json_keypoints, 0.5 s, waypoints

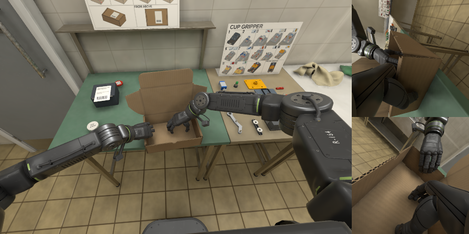R 511 -48 865, 0 1 -100, -3 100 1, 60, tips 13 3 104, 17 72 106, 3 79 105, -11 80 102, -24 81 90. L 492 104 886, 58 6 -81, -11 99 -1, 4, tips 14 -33 103, 18 -49 104, 4 -50 103, -10 -51 101, -23 -52 92. Base. Camera 127 -5 1437, 63 -5 -77, -7 -100 0
{"right": {"points": [511.4, -50.0, 984.7, 512.4, -88.1, 864.2, 510.1, -8.6, 865.3], "thumb": [12.8, 3.4, 104.3], "index": [16.9, 72.2, 106.1], "middle": [3.4, 78.9, 104.9], "ring": [-10.9, 80.4, 101.7], "little": [-23.8, 80.6, 89.6]}, "left": {"points": [422.5, 96.8, 983.5, 491.1, 116.1, 886.2, 493.9, 92.0, 886.4], "thumb": [14.5, -32.9, 102.5], "index": [18.4, -49.1, 104.1], "middle": [4.1, -50.4, 103.1], "ring": [-10.3, -50.6, 101.3], "little": [-22.8, -51.6, 91.8]}, "base": [0.0, 0.0, 0.000]}

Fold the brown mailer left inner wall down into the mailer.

{"right": {"points": [510.6, -49.4, 974.9, 511.8, -92.4, 854.9, 509.1, -6.3, 854.9], "thumb": [12.6, 0.9, 104.9], "index": [17.2, 79.2, 105.7], "middle": [3.4, 79.1, 104.9], "ring": [-10.9, 80.5, 101.6], "little": [-23.6, 80.2, 89.7]}, "left": {"points": [430.6, 83.2, 984.8, 491.8, 109.8, 884.6, 495.0, 90.0, 883.3], "thumb": [13.7, -44.8, 98.9], "index": [17.0, -41.8, 102.1], "middle": [4.0, -47.7, 103.5], "ring": [-10.4, -49.0, 101.5], "little": [-23.0, -49.3, 91.9]}, "base": [0.0, -0.1, -0.001]}
